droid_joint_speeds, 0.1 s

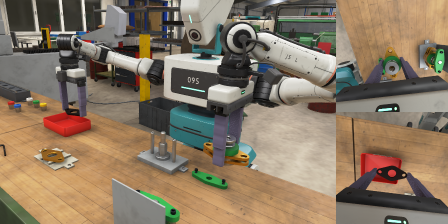R joints 133 76 -115 108 -75 103 -148, 381 -400 88, 0 0 -100, 1 100 0, 111. L joints 114 54 -87 102 109 -108 -38, 422 271 138, 0 0 -100, 100 0 0, 58. Torso joints 252. Base. Camera 934 496 418, -75 -58 -32, -62 79 2

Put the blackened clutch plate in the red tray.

[-0.09, 0.18, 0.02, -0.29, -0.22, 0.05, -0.45, 0.21, 0.00, 0.00, 0.00, 0.00, 0.00, 0.00, 0.00, 0.63, 0.000, 0.000, 0.000, 0.00]
